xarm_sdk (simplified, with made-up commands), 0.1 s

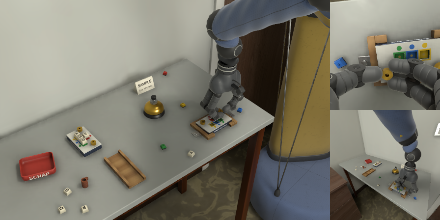R 251 -540 24, -1 0 -100, 40 -92 0, 7, tips 0 -15 159, 15 14 160, -15 15 161. Camera 1293 -825 919, -77 7 -64, 9 100 0
arm.set_servo_cartesian([250.9, -539.5, 23.7, -179.7, 0.4, 23.7])
arm.set_gripper_position(41)
arm.move_thumb(0.0, -15.4, 158.7)
arm.move_index(15.2, 13.9, 160.1)
arm.move_middle(-15.2, 15.0, 161.0)

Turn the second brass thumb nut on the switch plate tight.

arm.set_servo_cartesian([250.9, -539.3, 23.4, -179.7, 0.4, 18.6])
arm.set_gripper_position(35)
arm.move_thumb(0.0, -17.0, 158.7)
arm.move_index(15.2, 8.9, 160.1)
arm.move_middle(-15.2, 14.8, 160.2)
